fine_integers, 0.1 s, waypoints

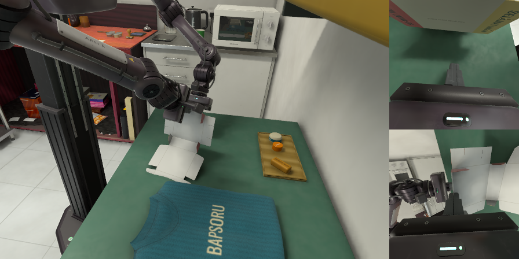R 417 54 187, -2 80 -60, 1 -60 -80, 0. L 397 140 72, 1 -50 -87, -100 -2 0, 0. Base. Camera 724 -603 568, -33 78 -53, 91 41 4
41711,5416,18741,-22162,-197,229,0,39742,13967,7202,19442,-19096,5209,0,0,0,0

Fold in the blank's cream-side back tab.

41596,6106,18084,-21412,-256,129,4,39744,14040,7173,19435,-19089,5217,0,-32,4,4
